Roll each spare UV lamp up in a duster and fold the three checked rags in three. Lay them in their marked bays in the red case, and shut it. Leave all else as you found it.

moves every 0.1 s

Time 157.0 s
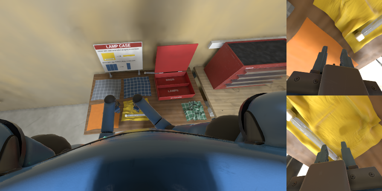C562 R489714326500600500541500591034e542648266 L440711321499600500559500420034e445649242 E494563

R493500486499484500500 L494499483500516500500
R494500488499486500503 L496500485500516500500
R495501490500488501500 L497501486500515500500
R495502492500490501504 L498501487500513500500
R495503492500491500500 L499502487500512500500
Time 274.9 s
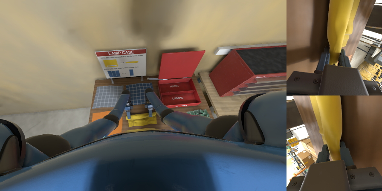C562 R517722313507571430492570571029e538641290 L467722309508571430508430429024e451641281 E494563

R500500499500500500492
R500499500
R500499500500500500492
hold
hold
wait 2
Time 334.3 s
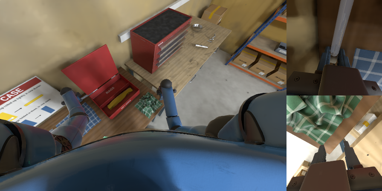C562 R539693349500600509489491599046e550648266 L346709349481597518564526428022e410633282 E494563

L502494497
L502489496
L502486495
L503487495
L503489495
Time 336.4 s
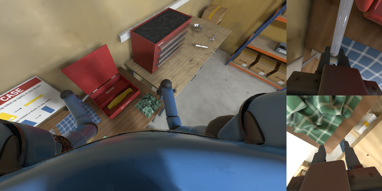C562 R539693349500600509489491599046e550648266 L355701335477597512584526453022e422642269 E494563

L499499475500489500500
L497499471500490500500
L497499469500490500500
L497499470500491500500
L498499471500495500500
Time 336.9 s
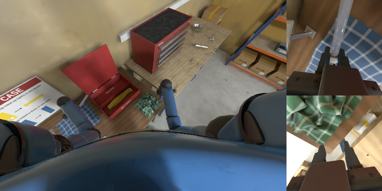C562 R539693349500600509489491599046e550648266 L353701319475597508592526469022e426645261 E494563

L499498471
L499498471
L499498471
L500497472
L501497473
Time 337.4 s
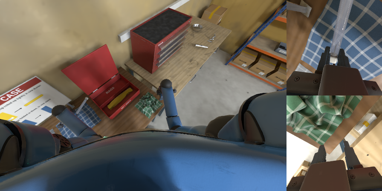C562 R539693349500600509489491599046e550648266 L353700303475597509592526470022e432648253 E494563

L503497474500502500500
L504496476500504500500
L505494477500505500500
L505493478500506500500
L506492479500506500500
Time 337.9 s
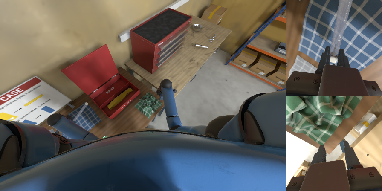C562 R539693349500600509489491599046e550648266 L355697290476596511588526462021e439649247 E494563

L506491480500506500500
L506491481499506500500
L507491483499506500500
L506490485500505500500
L506490486500504499500
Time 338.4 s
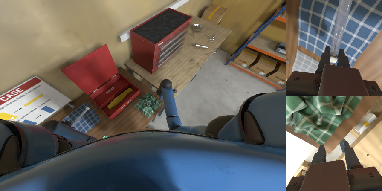C562 R539693349500600509489491599046e550648266 L359691281477597513584526452021e445649244 E494563

L506492487500504499500
L505493489500504500500
L503496494
hold
hold
hold
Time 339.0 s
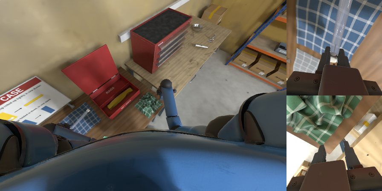C562 R539693349500600509489491599046e550648266 L361689277478597514582526448021e447649243 E494563

R500488499 L500499500
R500476499500500500495
R496476498
R491482495500500500489
R481487490
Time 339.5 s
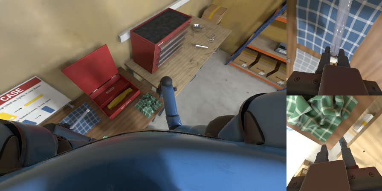C562 R536683348500600509490491599035e550648267 L361689277478597514582526448021e447649243 E494563

R471490484499500501495
R467494481
R469497482
R481499490
R494500497
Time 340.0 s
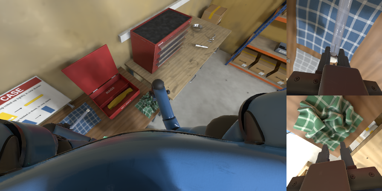C562 R522681340499600509490491599030e549648264 L361689277478597514582526448021e447649243 E494563

R500500500
hold
hold
hold
L500500500
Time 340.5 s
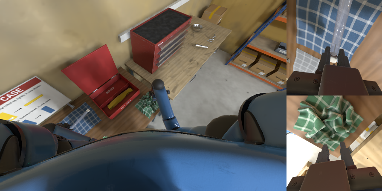C562 R522681340499600508490492599030e549648264 L361689277478597514582526448021e447649243 E494563

L500500501 B500500501
L501500503501501500500 B500500503
L502499504 B500500504
L502499505500501500500 B500500505
L502499507500501500500 B499500506
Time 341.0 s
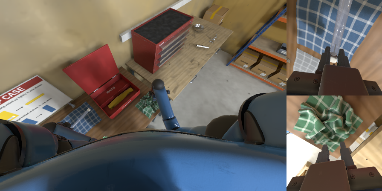C562 R522681340499600508490492599030e549648264 L361689279478597514581526447021e447649243 E494563

L503500508500502500500 B499501507
L504500509 B500501509
L504500510500502500500 B500501510
L505500511500503500500 B499500511
L505499512 B499500512
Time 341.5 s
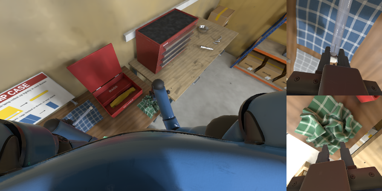C562 R522681340499600508490492599030e549648264 L364689285479597514579526444021e447649243 E494563

L506499513501502500500 B499500513
L507499514501503500500 B499501514
L508500516501504499500 B499501515
L507500517500504499500 B499501516
L508500517500503500500 B499501517
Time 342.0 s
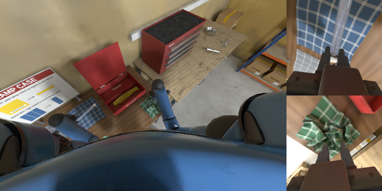C562 R522681340499600508490492599030e549648264 L368689293480597516575526439021e446649243 E494563

L509499518501503500500 B499501518
L510499518501504500500 B499501519
L511499519500504500500 B499501520
L511499519500504500500 B499501521
L511500520500505499500 B499501521
